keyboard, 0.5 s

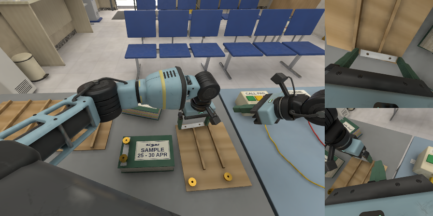R 274 363 322, -47 67 57, 76 -2 65, 0. L 132 473 331, -1 100 0, -98 -1 -18, 110. Base. Head 18 48. Camera 505, 0 74 67, 100 0 0

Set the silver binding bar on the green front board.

L> d1 x16
